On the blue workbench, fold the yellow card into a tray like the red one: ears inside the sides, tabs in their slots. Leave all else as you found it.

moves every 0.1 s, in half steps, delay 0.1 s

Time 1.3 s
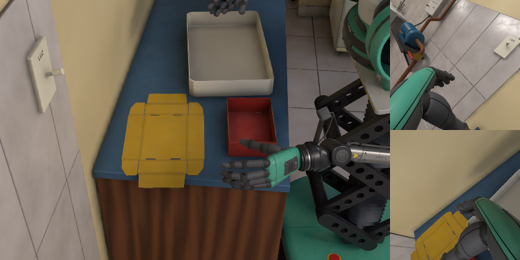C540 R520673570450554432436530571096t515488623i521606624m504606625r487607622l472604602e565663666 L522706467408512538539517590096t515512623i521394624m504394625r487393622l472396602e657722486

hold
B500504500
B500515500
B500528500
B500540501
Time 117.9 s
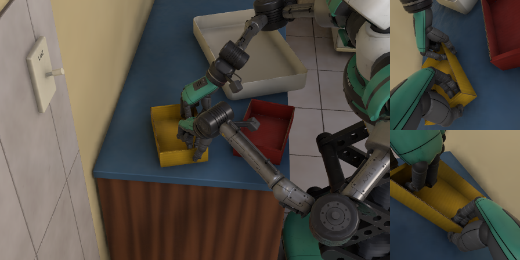C540 R500745541500600500402500480000t514538624i523550624m506550623r489543556l478542551e557705625 L499741505478597495520500402015t515467623i524437624m506438623r490459561l479460556e569715427

L498500494511502501500t502488496i499507498m500504499r500499499
L498500494510502503500t502488496i499509497m500505498r500499499
L499500496t502487496i499510497m500506498l500499499
Lt501486496i499510497m499506498r500500499
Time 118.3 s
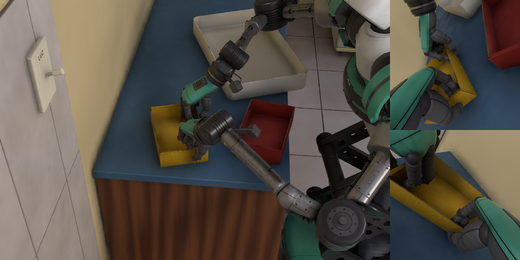C540 R500745541500600500402500480000t514538624i523550624m506550623r489543556l478542551e557705625 L499741504476597503518508402011t516464622i523438624m506439623r490458560l478460555e572716425

Lt501485495i498511497m499507497
Lt502484494i498512496m499509496r499500499
Lt502483493i498513496r499500499l501500499
Lt502482493i498514496m500510496
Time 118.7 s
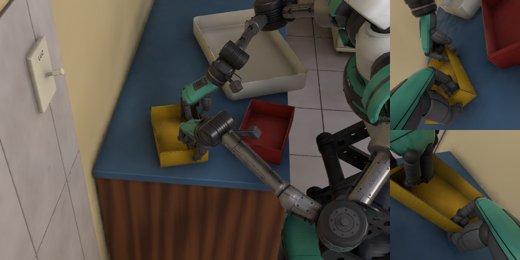C540 R500745541500600500402500480000t514538624i523550624m506550623r489543556l478542551e557705625 L500741504476597504518508402010t515464623i523439625m506440623r490458559l478459554e573716425

Lt502480492i498514495r500499499
Lt503479492i498515495m500511496r500499499l500500499
Lt503478491i498515494m499511495r500499499
Lt503477490m499512494r500500499
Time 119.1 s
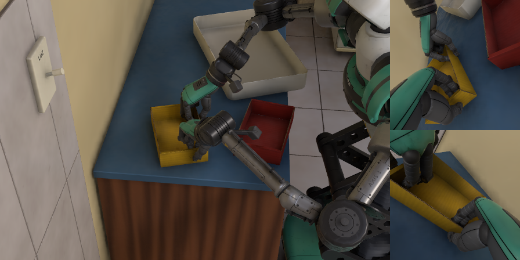C540 R500745541500600500402500480000t514538624i523550624m506550623r489543556l478542551e557705625 L499741504476597504518508402009t515464623i524439625m506440624r490458558l479459553e573716425

Lt503474489i497517494m499513494r500500499l500499499
hold
Lt503475488m500511495r500499499
hold
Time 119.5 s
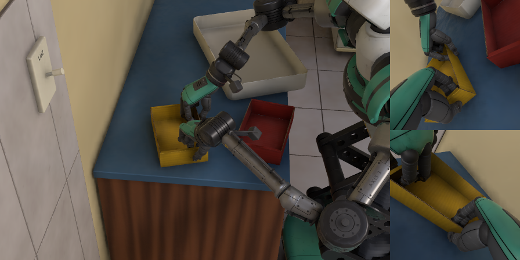C540 R500745541500600500402500480000t514538624i522550624m506550623r489543556l478542551e557705625 L500741503476597504518508402001t515461622i524445624m506445622r490458557l478458552e573716425

Lt504473488i497513495m499512494
hold
hold
hold
L496506501502500486500
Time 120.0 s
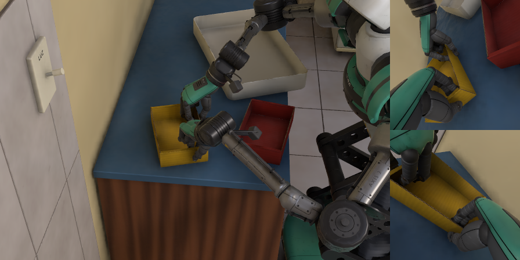C540 R500745541500600500402500480000t514538624i523550624m506550623r489543556l478542551e557705625 L500741504476597504518508402001t515461623i523445625m506445623r490457557l478458551e573716425

L493510501502500473500t503477489i498511495m499510494r500500499l500500499
L491514502500502467500t503480491i498510496m499509495
L491518502500502467500t502482492i499509496m499508496
L493522501500500467500t502484494i499508497m499507498
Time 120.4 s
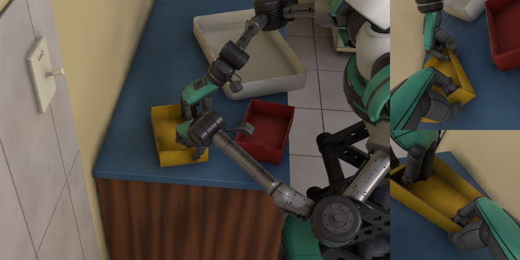C540 R500745541500600500402500481000t514538624i523550624m506550624r489543556l478542551e557705625 L499741504490599505519507402001t515461623i523445625m506445622r490457556l478458551e569715428

L492526499498500466500t502484494i499507497m500506498
L492530499498500466500t502485495
L494530499498500468500t502486495i499506497
L496528498498500478500i499506498m499505497
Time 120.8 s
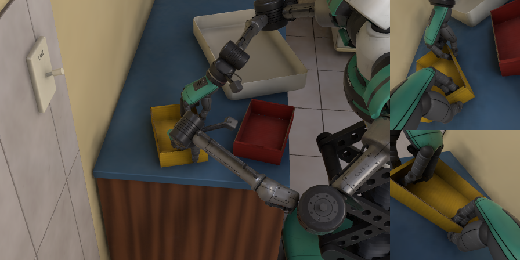C540 R500745541500600500402500481000t514538624i523550624m506550624r489543556l478542551e557705625 L499743504513599505519503402001t515462623i523445624m506445623r490457556l478458551e562714434

L497532500t502484494m499503499
R501524502 L498534497
hold
hold
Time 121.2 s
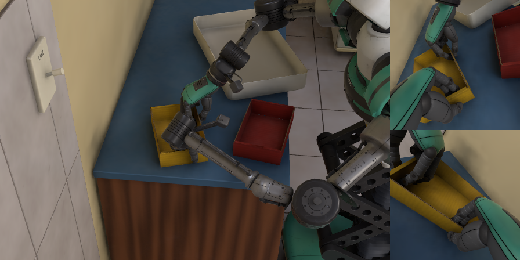C540 R500745541500600500402500481000t514539624i523550624m506550624r489543556l478542551e557705625 L499743504519598505519501402002t515463623i523446624m505446622r490457554l478458550e560714437

Lt502484494
hold
hold
hold
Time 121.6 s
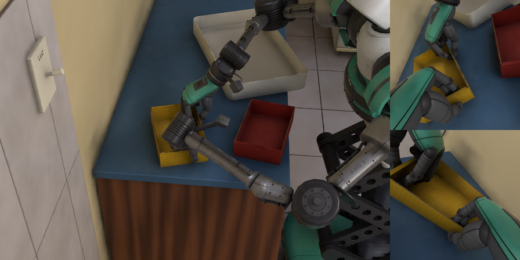C540 R500745541500600500402500481000t514539624i523550624m506551624r489543556l478542551e557705625 L499743504519598504519501402002t515463623i523446624m505446622r490457554l478458550e560714437

L498530497t501492498i499503499m500501500r500500501
L498526497t500501500i500501500m500501500r500500501
L498520497i500499500m500499500r500500501
L499514496t500499500m500500499r500500501
L499506496499498498500t500499500i500499500m500499500r500500501
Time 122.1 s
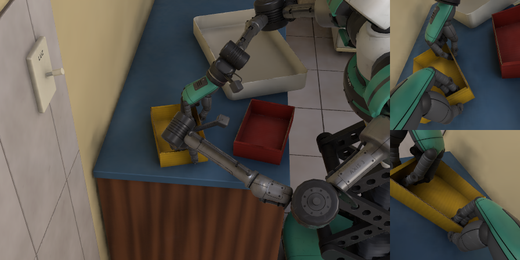C540 R500745541500600500402500481000t514539624i523550624m506550624r489543556l478542551e557706625 L499743504519598504519501402005t515465624i523445624m505445623r490457554l478458550e560714437

L498498497498498504500
L495488497498500514500t500505499i500493500m500493500r500501501l500500501
L492482499497500522500t500509500i501488501m500487502r500503503l501502504
L494488499498500517500m501489502r499501505l501503504
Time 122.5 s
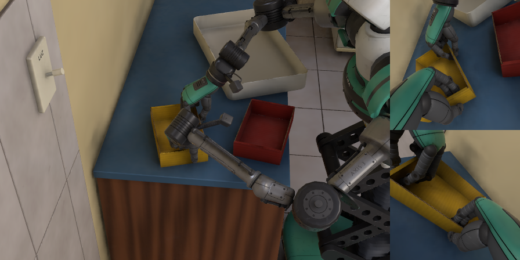C540 R500745541500600500402500480000t514539624i523550624m506550624r489543556l478542551e557705625 L498741503512599503519500402011t515467623i523441624m505441623r490457555l477458551e561714435

Li500495501m501495502r500503505l501501503
Lr500501506l500500502
hold
L496498501498500501500r500499503l500500502
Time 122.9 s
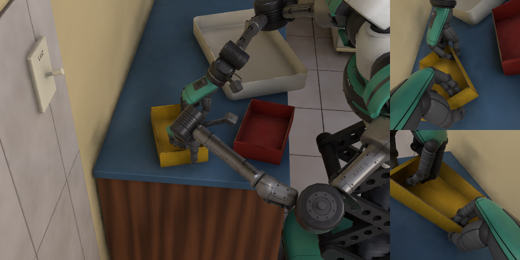C540 R500745541500600500402500480000t514539624i523550624m506550624r489543556l478542551e557705625 L498740503507600502519501402026t515474624i524433626m506433625r490460562l478460555e562713434

L490480500498500504500r500500502
L485460497498500507500r500500502l501500502e489478496
L484454492499500508500r500500502
L487460487498500507500l500500502
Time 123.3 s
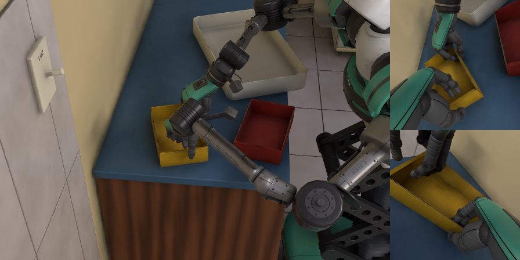C540 R500745541500600500402500480000t514539624i523550624m506550624r489543556l478542551e557705625 L496734503503600501519500402026t515474624i524433626m506433625r490460565l479460557e561711434

L494474477
L499488470l500500501
L499508480500498500500
L498524494
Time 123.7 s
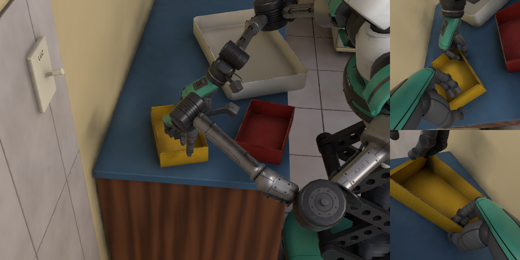C540 R500745541500600500402500480000t514539624i523550624m506550624r489543556l478542551e557705625 L495729498500600500519500402026t515474624i524433626m506433625r490460566l478460559e561708431

L497530500500500500500
L497526500
L499526498i500499500
L499532498
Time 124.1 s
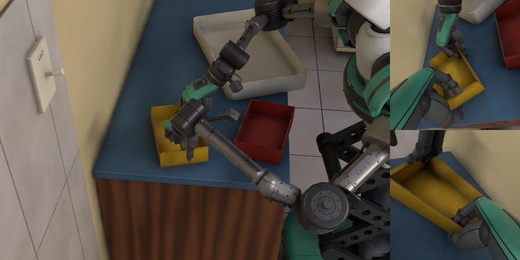C540 R500745541500600500402500481000t514539624i523550624m506550624r489543556l478542551e557705625 L495732498499600501520501402025t515474624i524434625m506433625r490460566l478460559e563710431

L498532497
Li500497501m500498501
Li500496501
hold
Li501495502m500497502
hold
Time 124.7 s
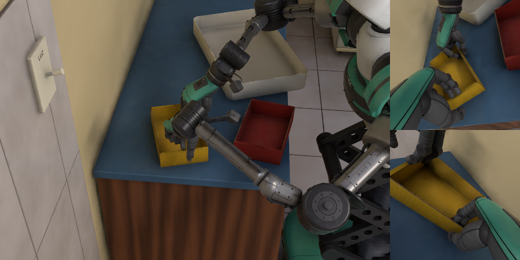C540 R500745541500600500402500481000t514539624i523550624m506550624r489543556l478542551e557706625 L495733498499600502520503402025t515474624i523435624m506434624r490460566l478460559e563710431

Li501494502
L498536494i501494502m500496502
L498540494i501493503
Lm500496503
Li501492503
Lm500496502
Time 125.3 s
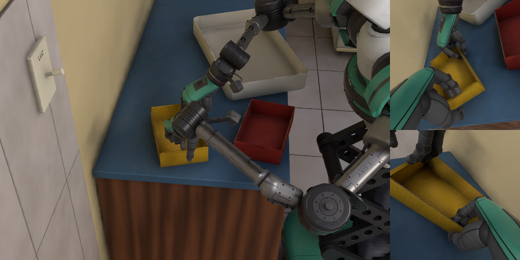C540 R500745541500600500402500481000t514539624i523550624m506551624r489543556l478542551e557706625 L495732498498600503520503402025t515474624i524435625m506434625r490460566l478460559e563710430

hold
Li501491502m500495502
hold
Rt502515494i499494498m500494497
R501520502t501505498i500498499m500498499 L499536496i501491502
R501516502t500499500i500501500m500501500 L499530496
R501514502t500499500i500502500 L498524497i501491502
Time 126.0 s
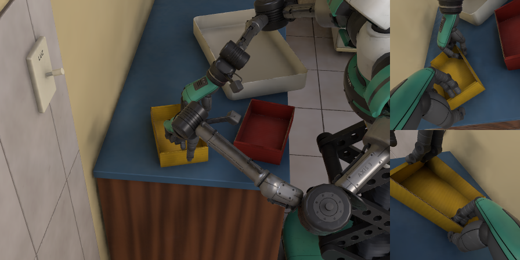C540 R500745541500600500402500481000t515538624i523551624m506551624r489543556l478542551e557706625 L495732498499600503520503402026t515474624i524433625m506432625r490460566l478460559e563710430

R501508502i500501500 L498518497i501491502
R501504502t500499500i500502500m500501500 L499516498
R500500500t500497500i500503500m500503500e498490501 L500510500m500498502
R500492500t500492500i501511501m500511500r500499502l500499503 L503488500496502498500m500499501
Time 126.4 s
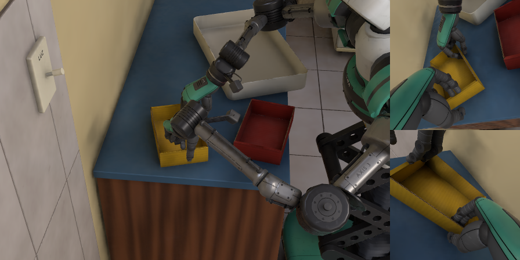C540 R501745541501600501402502481002t514537624i523553624m506553624r489543556l478542551e556706625 L495732498499600502519502402030t515474624i524428627m506431625r490460566l478460559e563710430

R499480498t500497500i500508501m500507500 L514464502499506498500i500504499m500498502
R500456497t500494500i500509501m500509501r500498506 L542452508504514499500i499507498m500501499
R502434496t501497500i500504500m500504501r500499504l501498503 L571458513507522499500t500501500
R507424505498496501500t501494501i500506501m500506501l501499503 L589470516510530500500
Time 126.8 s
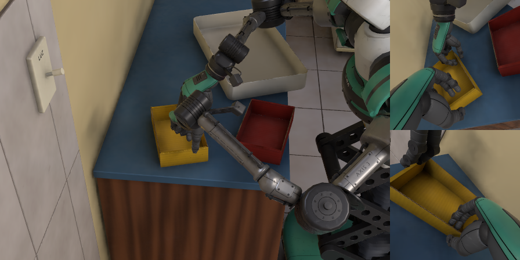C540 R500738541502600501402502481018t514530624i523563625m506563625r490541561l478541554e555703625 L501725499500600503512503401029t515474624i524430626m506430626r490460566l478460559e563708429

R514424517498492504500t500497500i500503500m500503500r500500502 L596480518512534499500e529506475
R522434541498486507500t500494500i500505500m500506500l500500502 L599490522513534497500
R533450561496482508500t500498500i500501500m500502500r500500502 L599498522513534497500t500501500i500499500
R540466576496478511500t500495500i500505500m500505500r500500502l500500502 L600506520513536497500
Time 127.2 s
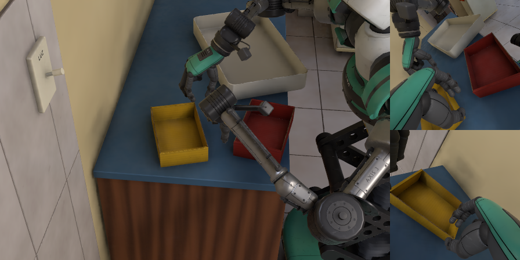C540 R504723546498600499404498473030t515525624i523569625m506569625r490540563l478539557e557697629 L521721503501599511489511401029t515475624i524431625m506431626r490460566l478460559e569710424

R542476582496476511500t500497500i500503500m500502500r500500502l501500502 L595506520512534499500
R545488586494474512500t500495500i500505500m500505500 L561504513508522497500
R548498590494472512500t500497500i500502500m500502500r500500501 L524502504503508498500
R549506591494472512500t500496500i500504500m500504500
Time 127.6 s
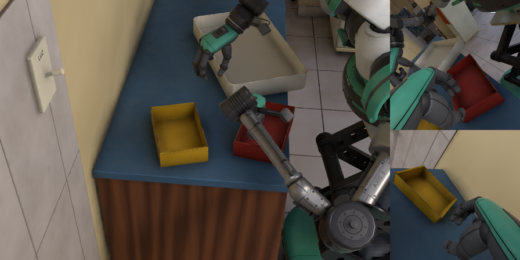C540 R513718564489599494411487457038t515520624i523573625m506574625r490540565l479539559e578692648 L537722507505598517470517406030t515476624i524431625m506431626r490460566l478460559e574713422

R545508586494474512500
R526504556496484508500
R507502522
hold
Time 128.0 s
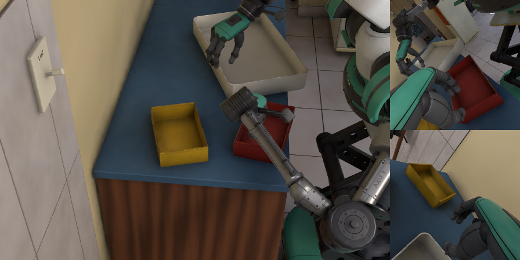C540 R520718578482598489419479445044t515517624i523576625m506577625r490540566l479539559e607677657 L537722507505598517471517406030t515476624i524431625m506431626r490460566l478460559e574713422

hold
hold
hold
R503500500 L503498500
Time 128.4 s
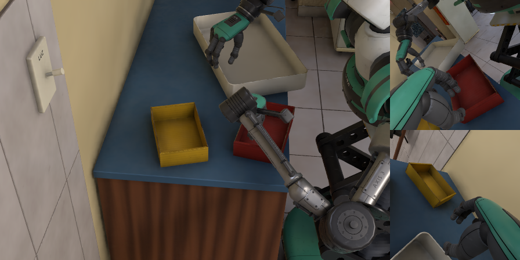C540 R519719578483598489419480445044t515517624i523576625m506577625r490540566l479539559e607676657 L537722507505598517471517406030t515476624i524431625m506431626r490460566l478460559e574713422

L504498502
hold
hold
R503524490505504491500t500502500i500499500m500499500 L503530500491500502500i500501500m500501499
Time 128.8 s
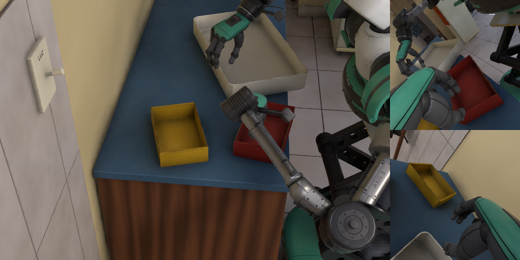C540 R520719578483598489419480445044t515517624i523576625m506577625r490540566l479539559e607676657 L537722507505598517471517406030t515476624i524431625m506431626r490460566l478460559e574713422

R505550481511506481500t501503500 L503558500484500505500t500499500m500502499
R505564478511506481500t501508500i500497500m500497500r500500499l500500499 L501562502488500504500t501494499i500503500m500504499r500500498l501500499
R502564483509506488500t500502500i500496500m500496500r501500500l500500501 L500546500494500502500t500496500i500504500m500504500r499500500l500501501
R495558491505504493500t500504500i500497500m500497500l501500500 L502538499i500504500
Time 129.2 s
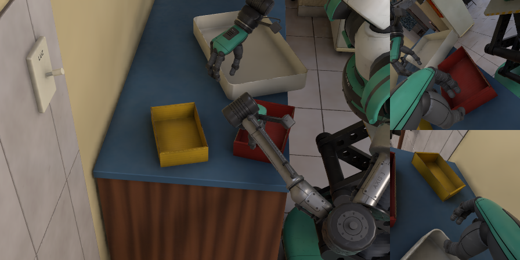C540 R521729575494600495416492447037t515523624i523574625m506575625r490540565l479539559e600682656 L537732507503600509470510405024t515472624i524433625m506434625r490460565l479460559e576715422

R489548496503504498500t500498500r500500501l500500501 L500530500t500498501i500505500m500504501r500500501l500500501
R474530500500504500500 L500520500i500505500m500504500
R463514501500506500500e474514493 Lt500496500i500505500m500505500
R455504505500508500500 Lt500495500i500505500m500505500
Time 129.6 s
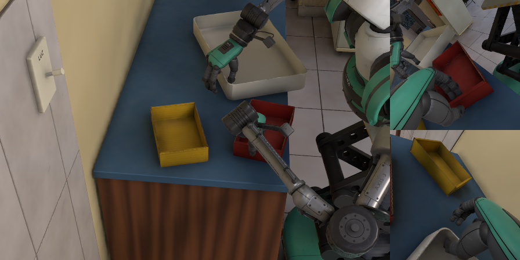C540 R517738574496600497414495450036t516521624i523572625m506572625r490540566l478539560e594688655 L537737507503600508470509405016t515470624i524439625m506439625r490460566l479461560e577716422

R451500508500510500500 Li500505500m500505500
R449500510500512500500t499501500 Lt500496500i500505500m500505500
R446498512501512502500 Lt500496500i500505500m500505500
R444498513501514502500 Lt500495500i500505500m500505500
